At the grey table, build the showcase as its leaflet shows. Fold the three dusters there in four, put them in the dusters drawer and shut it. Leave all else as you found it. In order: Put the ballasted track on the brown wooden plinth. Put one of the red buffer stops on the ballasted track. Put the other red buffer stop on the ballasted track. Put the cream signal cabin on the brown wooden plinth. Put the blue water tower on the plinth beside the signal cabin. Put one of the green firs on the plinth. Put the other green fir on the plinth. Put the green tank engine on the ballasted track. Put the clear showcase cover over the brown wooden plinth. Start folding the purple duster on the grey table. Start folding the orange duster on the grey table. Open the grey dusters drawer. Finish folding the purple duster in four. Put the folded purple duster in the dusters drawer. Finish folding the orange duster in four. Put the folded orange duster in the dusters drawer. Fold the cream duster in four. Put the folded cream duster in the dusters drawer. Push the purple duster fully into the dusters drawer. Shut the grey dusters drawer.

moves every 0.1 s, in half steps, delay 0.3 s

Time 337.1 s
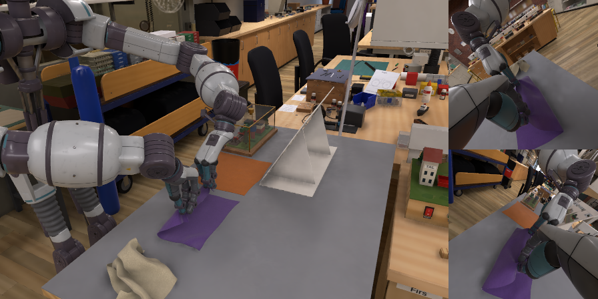C526 R470647452499600500545500589000t523552653i530572654m506562655e356568404 L486648485500600501545499589000t520451653i532437655m506441652e464573609

R517524494 L518524491
R513518494 L513518494
R507508497 L507508497
L502504499
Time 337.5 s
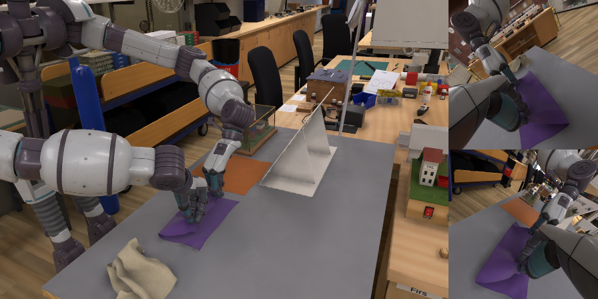C526 R475653450499600500545500589000t523552653i530572654m506562655e360571408 L491654482500600501545499589000t520451653i532437655m506441652e463576603

hold
hold
hold
R503502496 L504502498
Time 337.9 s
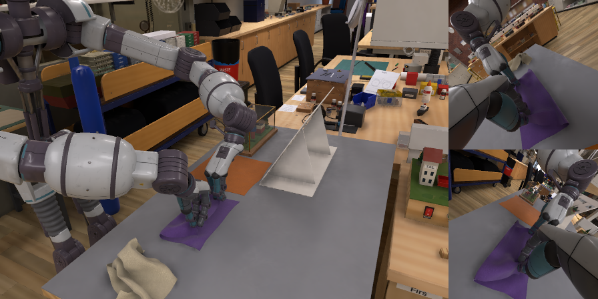C526 R476654450499600500545500589000t523552653i530572654m506562655e361572409 L492655482501600501545499589000t520451653i532437655m506441652e462576602

R506504495 L507504497498500501500
R511506495 L509506496
R513508494 L511508495
R509510496499500498500 L508510494
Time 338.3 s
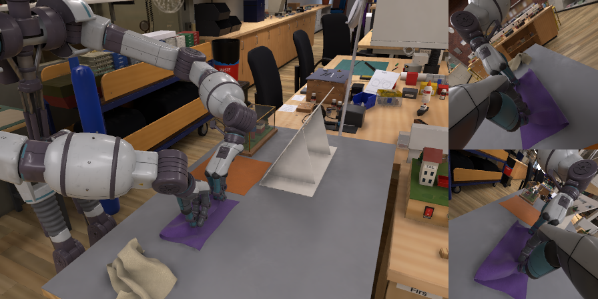C526 R476654449500600500545500589000t523552653i530572654m506562655e362572409 L493655481500600500545500589000t520451653i532437655m506441652e462577602

R505514496 L505514497500498500500
R500518500 L500518500
R498518501 L498516501
R498514501 L498514501
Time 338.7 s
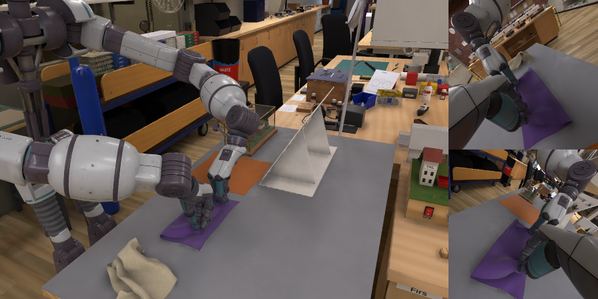C526 R478657448500600500545500589000t523552653i530572654m506562655e363573410 L494658481500600500545500590000t520451653i532437655m506441652e462578600

R498510501 L501512502
R500506500
L500502500
hold
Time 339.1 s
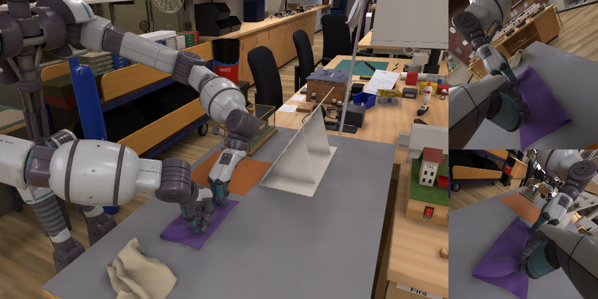C526 R478660448500600500545500589000t523552653i530572654m506562655e363575411 L494661481500600500545500590000t520451653i532437655m506441652e461580600

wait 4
R502500499 L502500499
R504502498 L504504498
R505506497 L505506497
R507508497 L507506497
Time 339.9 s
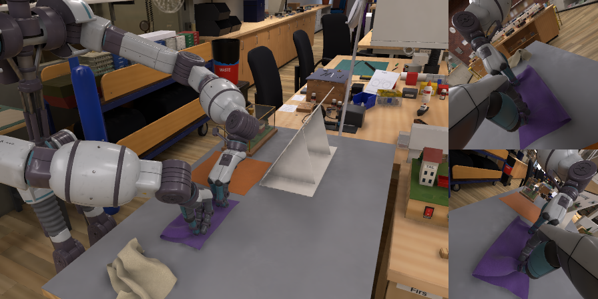C526 R478660448500600500545500589000t523552653i530572654m506562655e363575411 L494661481500600500544500590000t520451653i532437655m506441652e461580599

R505506497 L505504496
hold
L500504500
hold
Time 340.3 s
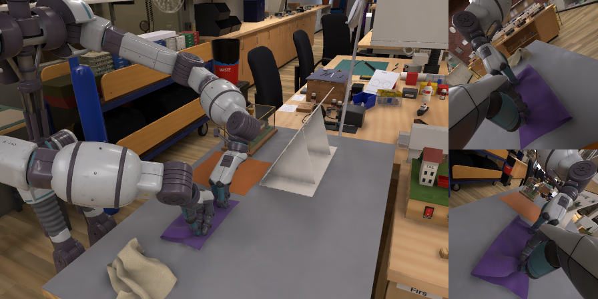C526 R479661448500600500545500589000t523552653i530572654m506562655e364576412 L495662480500600500544500590000t520451653i532437655m506441652e461580598

L503504501
hold
L500502500
hold
hold
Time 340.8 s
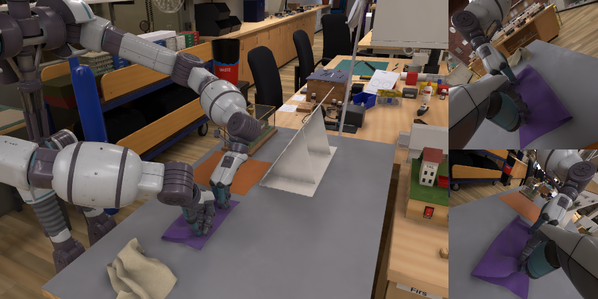C526 R479661448500600500545500589000t523552653i530572654m506562655e364576412 L495662480500600500544500590000t520451653i532437655m506441653e460581598

hold
Rt500515494i500490496m501494496 Lt503483494i497512495m500500499
R499502498t500505497i500495498m500501498 L503502501t502493497i498503498m499494501
R498502496t499494499i500501499m500509499 L504502503t502503500i499492501m499488502
Rt498490500i500502500m500512500 L504502505t502506500i499489500m500488502
R500500496t498494501i500499501m500506501 L503502505t503499500i499493499m500496501
R499500494t499492501i500501501m500505500 L503502505t502502501i499490498m500497501
Rt499493501i500503501m500504500 L504502505t501500500i500493498m500499500
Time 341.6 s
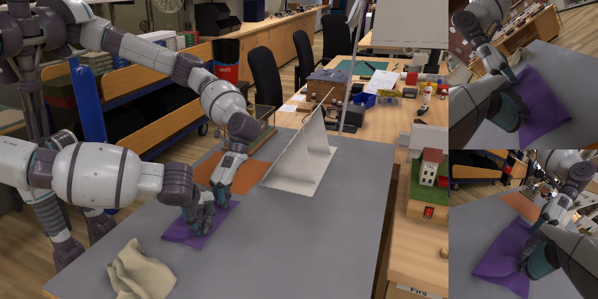C526 R479661447500600500545500589003t522548652i530572654m506569654e364576412 L495662480500600500544500590001t520454653i530435656m506431654e461581598

R497502495t500492500i500507500m500507500 L504502505t501506500i500491499m500495500
R497502495t500498500i500503500m500502500 L503502505i500498501m500497500
R497502495t501496500i500506500m500503500 L503502505t500510500i500498501m500494500
R497502495 L503502505t500509501i500500501
